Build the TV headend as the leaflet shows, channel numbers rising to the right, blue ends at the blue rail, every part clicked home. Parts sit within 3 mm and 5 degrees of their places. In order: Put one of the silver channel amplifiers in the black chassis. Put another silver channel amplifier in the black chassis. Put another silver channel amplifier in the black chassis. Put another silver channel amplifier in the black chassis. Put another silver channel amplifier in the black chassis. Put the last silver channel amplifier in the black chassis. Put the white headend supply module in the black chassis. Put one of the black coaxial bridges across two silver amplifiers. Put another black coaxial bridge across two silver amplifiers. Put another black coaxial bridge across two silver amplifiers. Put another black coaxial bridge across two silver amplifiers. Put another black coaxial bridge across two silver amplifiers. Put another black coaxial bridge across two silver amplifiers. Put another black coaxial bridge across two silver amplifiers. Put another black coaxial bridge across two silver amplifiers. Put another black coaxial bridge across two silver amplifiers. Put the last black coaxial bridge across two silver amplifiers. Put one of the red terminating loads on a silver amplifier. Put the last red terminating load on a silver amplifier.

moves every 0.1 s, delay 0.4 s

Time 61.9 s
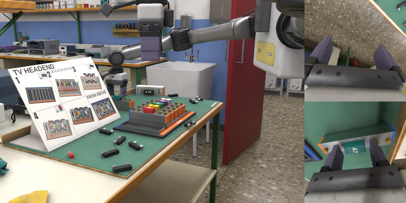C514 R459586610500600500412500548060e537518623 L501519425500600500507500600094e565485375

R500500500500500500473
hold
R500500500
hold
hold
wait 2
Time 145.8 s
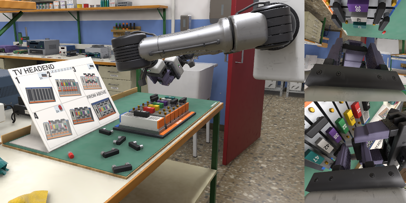C514 R513561572447564444456423453025e604525645 L513560572544577547427500568054e487519468

R501498501 L499501500
R504495504 L498502499
R508492508500500499500 L497503497500501500500
R511488511498502498500 L496505496500502501500
R511488510496506496500 L495506495500506504500
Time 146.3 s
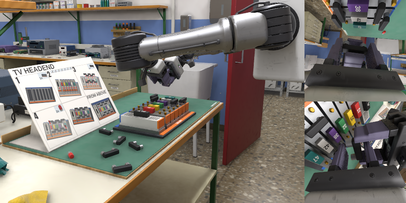C514 R513561572447564444456423453037e604525645 L513560572544577547427500568054e487519468

R509493508494510494500 L494506495499510506500
R506497506493512492500 L492506495498514508500
R505499505492513492500 L492506495499516509500
R505500504492514491500 L491506495499516510500
R506501503491514491500 L492506495498516510500
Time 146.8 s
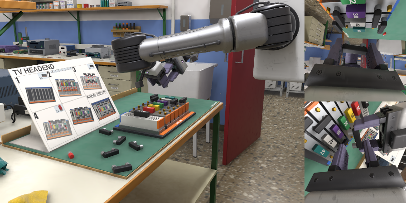C514 R518556577447564445450424459037e609522647 L511562570544578544431498572054e487520467

R505501503491515491500 L491505496498517510500
R505502504491515491500 L491505497498517510500
R505502504492514491500 L491506496498517510500
R506502504492514491500 L491506496498517510500
R506501503491514491500e506499501 L491506497499517510500e501491509
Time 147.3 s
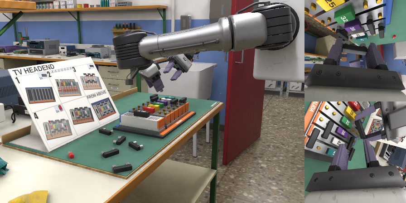C514 R521555579444565449431429486037e614522649 L506566567540587529456490589054e487518471

R505502503491514492500e505498501 L491506497499516510500
R505502503492515492500e504501500 L491506497498516510500
R506502503492515491500 L491506497498517510500
R506502503491514491500 L491506497499517510500
R505502504491514491500 L491507497499517510500
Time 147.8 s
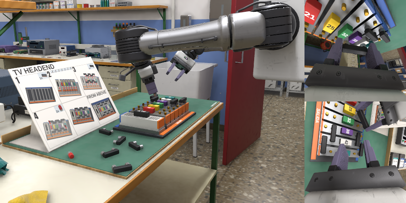C514 R523556581442567453421440513037e617523649 L502568565532593516486488598054e488515477

R505502504492514491500 L492507497498516510500
R506503503492514491500 L492507498498516510500
R506503503492514491500 L493508499499516509500
R506502503492514492500 L495509499499514508500
R504501502493511493500 L497509499499511507500
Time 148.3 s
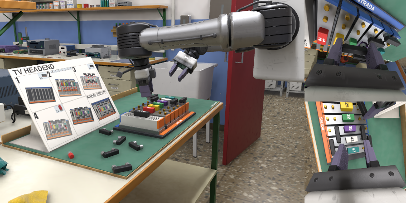C514 R526557583441570459421460546037e620524649 L496572563515599505522492597054e488513480

R503501502495508495500 L499506500499506504500
R502501501497504497500 L499504500500503502500
R501501500499502499500
R500500500 L500501499500500500500
hold
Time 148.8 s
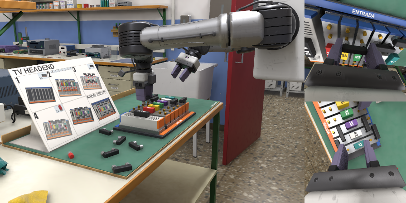C514 R529558584443573463430480568037e622525649 L494577563501600500546500589054e489512483

hold
hold
L500501500500499500500
L500503500
L501506500
L501507500e501501503
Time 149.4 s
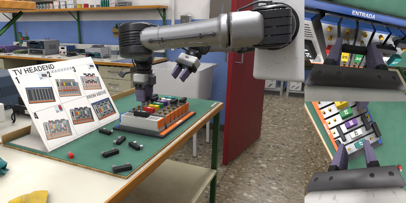C514 R529559585443574463431482570037e622525649 L493578562500600500547500588054e489512483

L500508500
L500510500
L500513500
L500515500
L500516499
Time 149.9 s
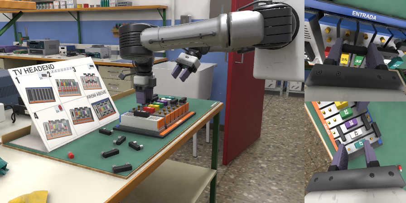C514 R529559585443574463431482570037e622525649 L494580562500600500546500589054e489513483

L500514500
L500507500
L500500500
L500498500
hold
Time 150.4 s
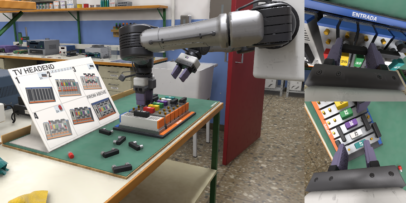C514 R529559584443574463431482570037e622525649 L493581562500600500546500589054e490514484

hold
hold
hold
hold
L500497500
L500496500
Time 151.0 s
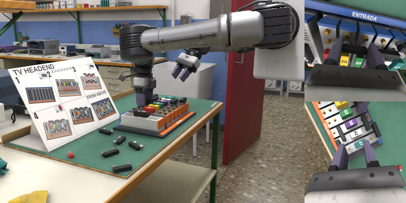C514 R530559585443574463431482570037e622525649 L493581562500600500546500589054e489514483

hold
hold
L500500500
hold
hold
hold
L500500500500500500510
L500500500500500500509
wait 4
L500498499
L500492499
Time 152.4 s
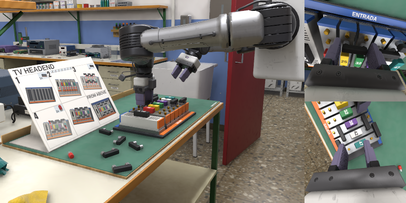C514 R529559585443574463431482570037e622525649 L493581562500600500546500589063e489514484

L498486496500503500500
L495483489500508500500
L493484481500512500500
L490489474500515500500
L488495470500518500500
L488499468500519500500e494494470
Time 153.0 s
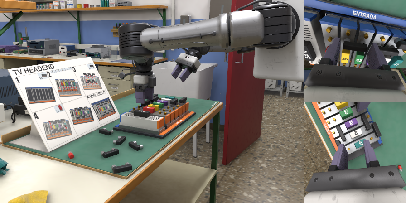C514 R530559585443574463431482570037e622525649 L493578562500600500548500588063e489512482

L488501468500519500500
L487502468500519500500
L487503467499518500500
L488504468499518500500
L489505468500519500500
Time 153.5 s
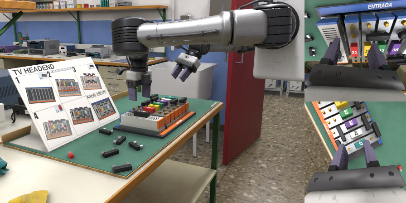C514 R529559585443574463431482570037e622525649 L488573548500600500571500570063e485508468

L488506468500519500500
L488507468500519500500e502499472
L488508469500519500500e503498472
L489509470500518500500e504500473
L489512469499518500500e504500476
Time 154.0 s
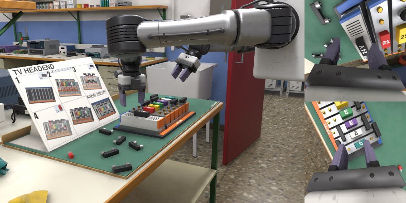C514 R529559585443574463431482570037e622525649 L482575530500600500591500541063e485508451

L490514470499519500500e505504476
L490515473500519500500e505505479
L492519477500518500500
L495523483500518500500
L499524490500516500500
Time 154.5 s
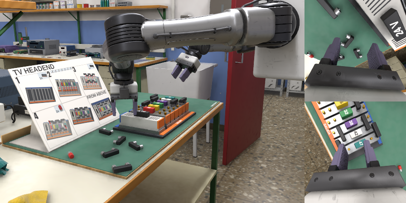C514 R529559585443574463431482570037e622525649 L476580513500600500600500508063e487508436

L501518497500511500500
L501511501500506500500
L500505501500503500500
hold
hold
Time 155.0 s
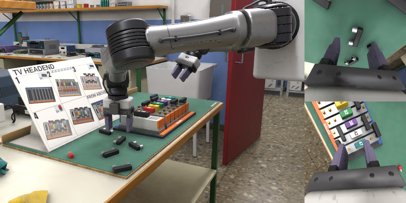C514 R529559585443574463431482570037e622525649 L473591502500600500597500474063e489512429

hold
hold
L500500501
L500501501
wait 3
L500501500500500500476
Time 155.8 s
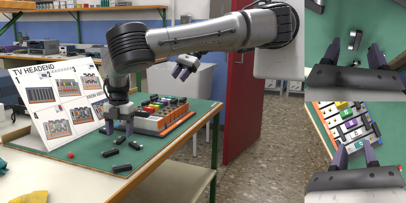C514 R529559585443574463431482570037e622525649 L473594502500600500595500468063e489514430

L500502500
L500502499
L500503499
L499503499
L499503500
L500505500
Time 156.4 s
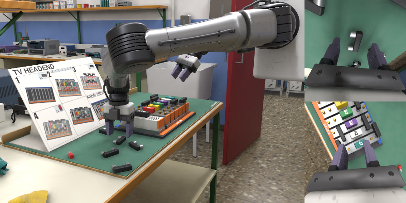C514 R529559585443574463431482570037e622525649 L473594503500600500595500468063e489514430

L500507500
L500511500
L500513500
L500509500
L500503500
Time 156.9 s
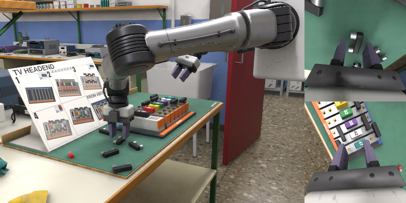C514 R529559585443574463431482570037e622525649 L473597502500600500595500468039e489515430

hold
hold
R500500500500500500538 L500500500500500500476
hold
hold
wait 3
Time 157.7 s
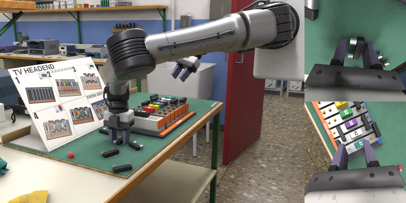C514 R529559585443574463431482570037e622525649 L473601502500600500595500468039e489517431

hold
hold
R499500498 L500498501
R497499495499502501500 L501494501
R493498488497506502500 L503485505500498498500
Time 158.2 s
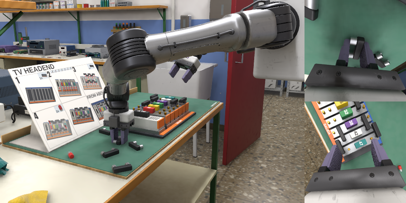C514 R529559585443574463431482570066e622525649 L472601502500600500595500468025e489517431

R489498481496509503500 L507475511499496495500e497488505
R486497476495511504500 L512469519499495492500e495487513
R485496475495513505500 L516467527498494490500e494488520
R485496474495514505500 L519468531498493488500e494490524
R485496474494513504500 L521469533498492488500
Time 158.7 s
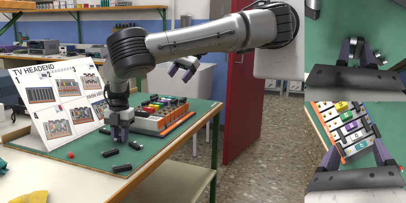C514 R528558582441572464434482573075e620527649 L473598503501600500595499470025e489516431

R484497475494513504500 L521470534498492488500
R485497475495513504500 L522471535499492488500
R485497475495513505500 L522472535499492488500
R484497475494513505500 L523473535498492488500e499495528
R484498475494513504500 L523475535498492489500e500495529
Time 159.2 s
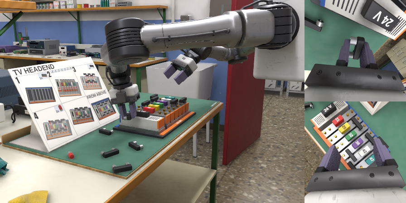C514 R520556569428564473454486588075e608538641 L482581517520598498596480481025e486510442

R483499476495513504500 L524478535499493489500e500496529
R482501478495512504500e474522469 L521484529499494491500
R482502481495511504500e479516471 L515490520499496494500
R482503486497508503500 L509494511500497496500
R483508492498505502500 L504500504
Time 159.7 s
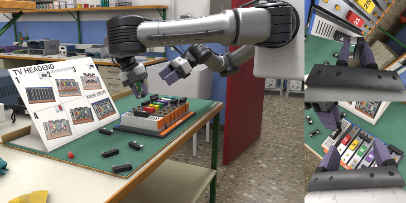C514 R512555555418556485478493597075e594551627 L494566537540591500591460497025e485508457

R487507497
R491505499
R495502501
R498501501
hold
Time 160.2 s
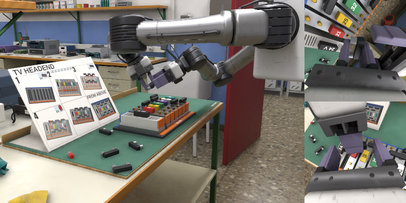C514 R502557546414550496496500600075e584560613 L501561546550586502586450504025e485507465

hold
hold
R501499499500500500469
hold
hold
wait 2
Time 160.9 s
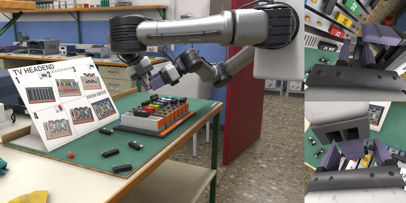C514 R500558546413550496496500600075e583560612 L501561546550587502586450503025e485507465

hold
hold
hold
hold
hold
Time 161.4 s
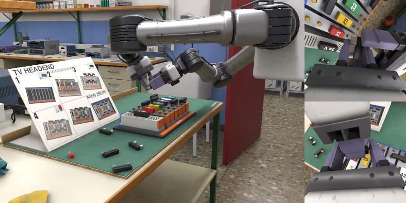C514 R500558546413550496496500600055e583560612 L501561546550587502586450503025e485507465

L500500500500500500514
hold
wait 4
R501500500 L499498500
R501502500 L496494500
R502505500500501499500 L492487499
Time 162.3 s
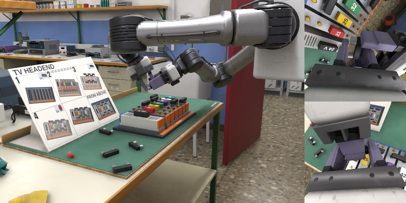C514 R500558546413550496496500600053e583560612 L501561546550587502586450503036e485507465

R502507501499501498500 L487480499
R499508503499503494500 L484480493500503501500
R494508506498505489500 L482488484501506503500
R490507506496506486500 L482501473502509506500
R487506506496507484500 L482513463503512507500
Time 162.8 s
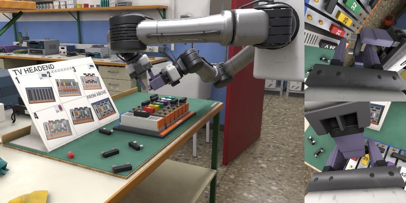C514 R501559546414550497496500600053e584561612 L499558546550587502586450503039e485506464

R487505507496508483500e480489491 L483521458504514508500
R487505508496508483500 L483523457504514508500
R487505508496508483500 L483524457503514508500e503503464
R487506508496508483500 L484525457503515509500e505503463
R487506506496508483500 L484525457504515509500e506503464
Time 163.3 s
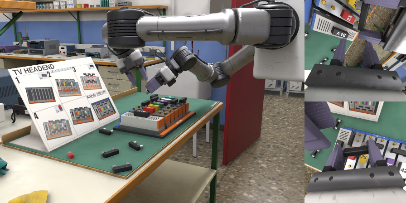C514 R497563549426567501506505600053e579559609 L490555535544590499590457491039e484504456

R488507506496508483500 L484526458504514508500
R488508506496508483500 L483525458503514508500
R489508507496508483500 L484525459503515509500
R490511506496508483500 L484527459504515509500
R492513504496508483500 L485527460504514508500
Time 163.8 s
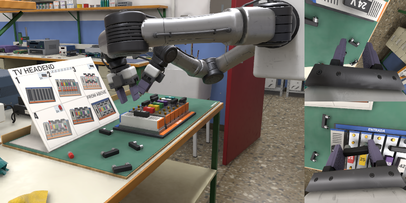C514 R491566552448585505521507597053e569554602 L482566514529596496589471466039e487506436

R495514503496508484500 L485528461503514508500
R497514502497507486500 L486529465503514508500e513505474
R499513502498505489500 L489525472503511507500e510502481
R500510501499503494500 L493519481502507505500e507503488
R500506500499501498500 L496511491501504503500
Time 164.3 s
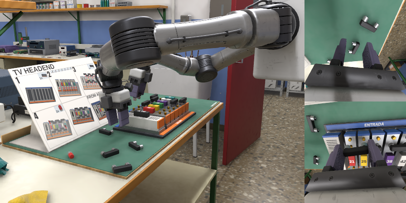C514 R485571556479598503537505593053e560549594 L474581492513599497580488441039e493511417

hold
R499500501500500500500
R499500500
hold
R500501500 L500501500
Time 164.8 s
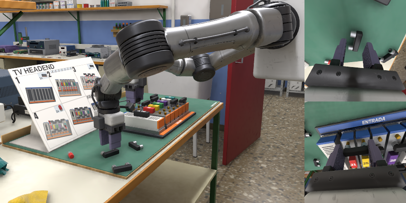C514 R484578556499600500547500588053e557547588 L468594476500600500567500426039e498513409

R500502500500501499500 L500503500
R500504500 L499504500500501500500
R500506500 L498505499
R500508500 L499506499
R500510500 L500508500
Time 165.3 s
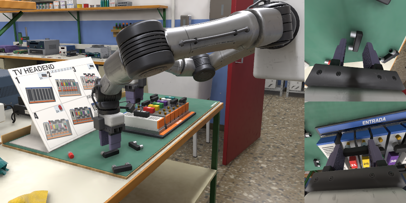C514 R483578556499600500547500588053e557547588 L468594476500600500567500426039e498513409

R500511500 L500508501
R500514500 L500507500
R500517500 L500507499
L500506499
R500511500 L500503499
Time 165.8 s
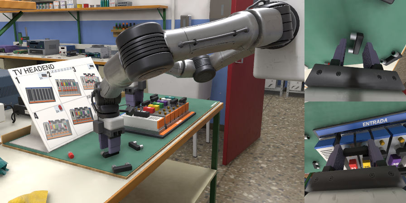C514 R483581556500600500547500588053e558548587 L467597476500600500566500425039e498514409

R500503500 L500501499
R500499500
R500498500
hold
hold
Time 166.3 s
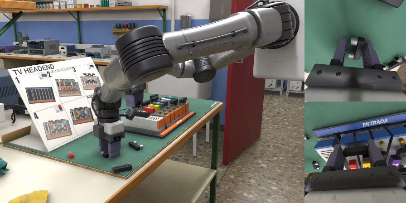C514 R483581556501600500547500588053e558549587 L467601476500600500566500425039e497516411

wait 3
R499497500
R499496500
hold
hold
R499500500
